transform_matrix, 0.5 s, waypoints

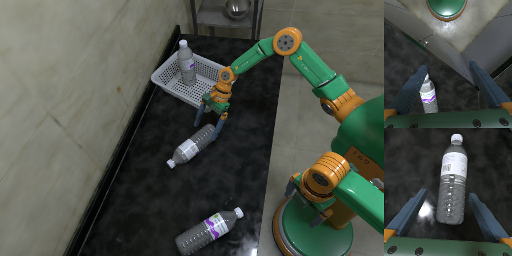R 382 -426 91, 54 13 -83, 22 -98 -1, 80. L 329 -18 205, 0 0 -100, 0 100 0, 80. Camera 603 63 906, -19 -53 -83, -87 48 -11
right matrix: 0.811 0.220 0.542 0.382 0.177 -0.975 0.132 -0.426 0.557 -0.011 -0.830 0.091; gripper: 0.080
left matrix: -1.000 -0.001 0.000 0.329 -0.001 1.000 0.002 -0.018 0.000 0.002 -1.000 0.205; gripper: 0.080

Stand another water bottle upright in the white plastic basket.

right matrix: 0.812 0.203 0.547 0.436 0.164 -0.979 0.119 -0.428 0.560 -0.006 -0.829 0.027; gripper: 0.079
left matrix: -1.000 0.000 -0.001 0.329 0.000 1.000 0.003 -0.018 0.001 0.003 -1.000 0.205
